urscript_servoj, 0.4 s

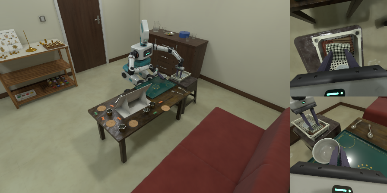R joints 68 54 -87 130 31 -55 70, 485 -89 82, 63 41 -66, 42 -90 -15, 8. L joints 86 24 -97 59 91 -81 -66, 594 196 22, 0 0 -100, -98 18 0, 50. Torso joints 27. Base. Camera 1454 -1897 1245, -46 66 -59, 81 59 2
servoj([1.1787, 0.9430, -1.5199, 2.2741, 0.5329, -0.9544, 1.2134]) # right
rq_move(239) # right
servoj([1.4993, 0.4189, -1.6871, 1.0238, 1.5931, -1.4152, -1.1486]) # left
rq_move(155) # left
set_torso([0.027])
set_base([0.000, 0.000, 0.0000])

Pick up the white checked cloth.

servoj([1.1784, 0.9441, -1.5192, 2.2745, 0.5339, -0.9527, 1.2139]) # right
rq_move(255) # right
servoj([1.4982, 0.4188, -1.6859, 1.0239, 1.5917, -1.4152, -1.1492]) # left
rq_move(186) # left
set_base([0.000, 0.000, 0.0002])
